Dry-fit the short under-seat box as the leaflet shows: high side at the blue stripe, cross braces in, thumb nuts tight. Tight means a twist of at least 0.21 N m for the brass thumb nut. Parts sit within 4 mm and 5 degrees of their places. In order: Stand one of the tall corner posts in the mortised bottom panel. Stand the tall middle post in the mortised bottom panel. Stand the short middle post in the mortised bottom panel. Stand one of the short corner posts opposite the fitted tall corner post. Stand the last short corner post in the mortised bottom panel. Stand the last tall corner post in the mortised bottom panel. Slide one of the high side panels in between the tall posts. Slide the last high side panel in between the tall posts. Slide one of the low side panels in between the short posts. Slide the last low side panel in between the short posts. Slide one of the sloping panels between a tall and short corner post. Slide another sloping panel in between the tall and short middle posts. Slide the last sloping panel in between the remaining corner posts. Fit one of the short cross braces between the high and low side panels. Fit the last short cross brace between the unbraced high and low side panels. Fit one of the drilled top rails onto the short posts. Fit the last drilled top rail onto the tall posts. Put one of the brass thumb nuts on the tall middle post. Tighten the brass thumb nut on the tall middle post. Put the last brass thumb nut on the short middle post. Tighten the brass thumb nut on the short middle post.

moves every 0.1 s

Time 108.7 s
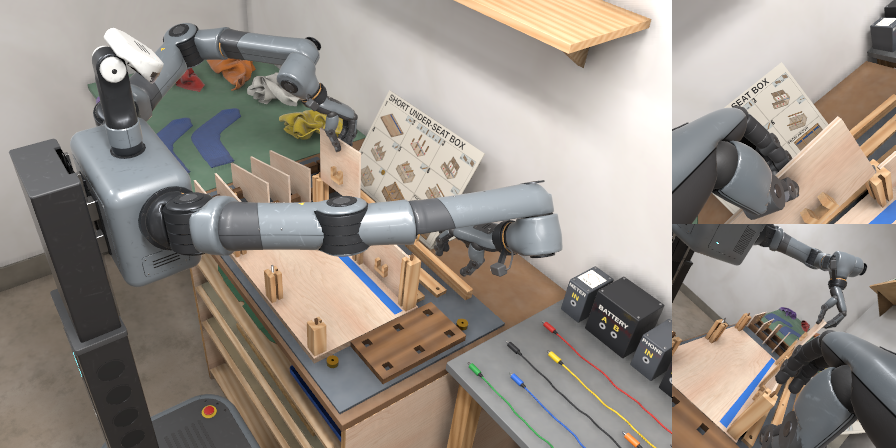C539 R561724503479595523436469570046t517516623i526578625m506578625r487540566e503678474 L505717601503599489408499460000t517463623i524445625m506447624r487450621e407672647

hold
hold
L500499500501500499500
L500499500502500497500
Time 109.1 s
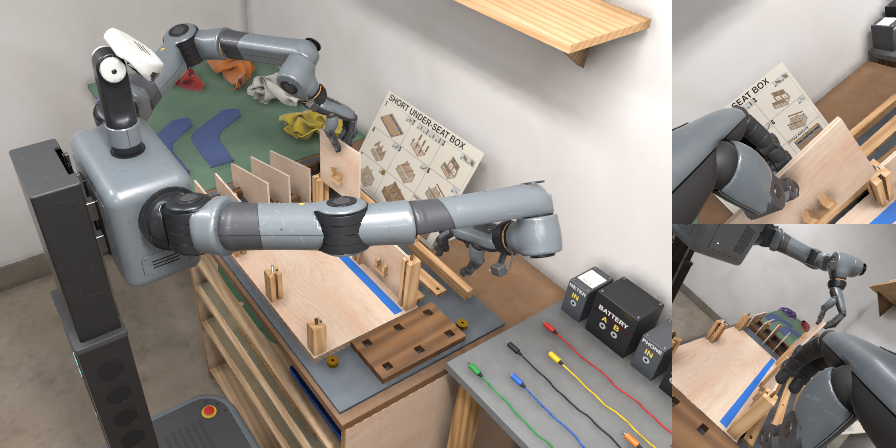C539 R561724503479595523436469570046t517516623i526578625m506578625r487540566e503678474 L505717601504599490408499460000t517463623i524445625m506447624r487450621e407671647

L500499500502500497500e498495499
L500500499502500497500
L500501499
L500504500
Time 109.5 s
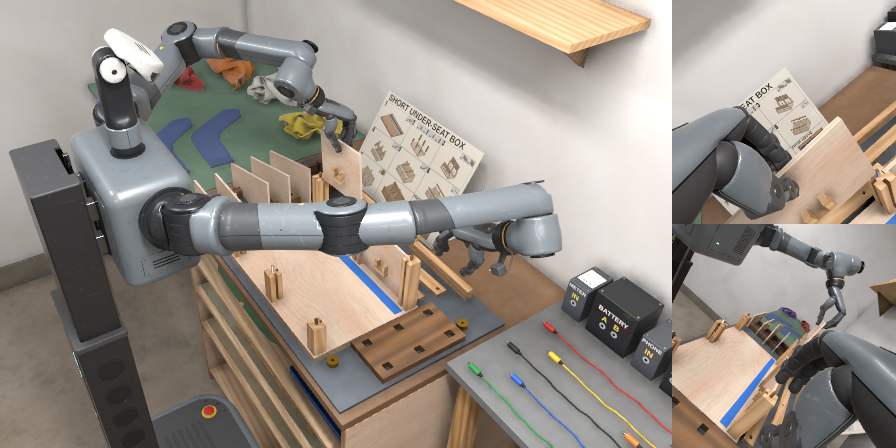C539 R561724503479595523436469570046t517516623i526578625m506578625r487540566e503678474 L506717601508599493408504460000t517463623i524445625m506447624r487450621e406670647

L499506500
L499506500
L499504501
L498502502
